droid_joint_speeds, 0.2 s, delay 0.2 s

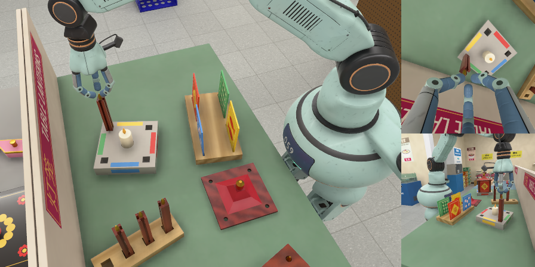R joints 26 45 65 3 64 -109, 572 -273 1006, 2 0 -100, 14 99 0, 14, tips 0 -15 146, 13 7 146, -13 8 146. Torso joints 308. Base. Camera 540 428 1630, -22 -58 -78, -94 35 1

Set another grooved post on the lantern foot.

[-0.33, -0.30, 0.44, -0.04, -0.15, 0.93, 0.88, 0.000, 0.000, 0.000, 0.005, 0.004, 0.002, 0.000, 0.000, 0.000, 0.000, 0.000, 0.000, 0.00]
